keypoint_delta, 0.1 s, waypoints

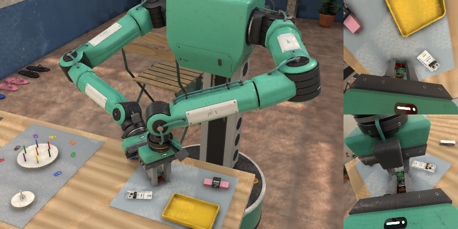R -47 699 820, 44 51 -74, -86 1 -51, 21. L -32 708 797, 0 100 0, -87 0 -50, 29. Camera 720, 0 52 85, 100 0 0

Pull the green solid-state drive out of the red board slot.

R499495504491500495508500505 L500500499485500492515500509
